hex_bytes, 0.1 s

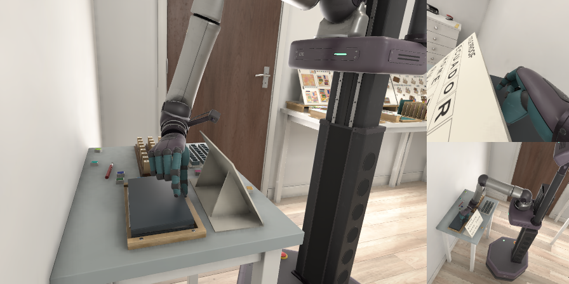R -55 258 516, 19 88 -44, -15 -42 -90, 29, tips 15 16 125, 15 77 126, 6 43 74, -10 40 66, -21 39 60. Base. Camera 300, 2 28 96, 100 -5 0

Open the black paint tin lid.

8078317AB800800800B3B800800800800800800800800800800800800800800800800800800
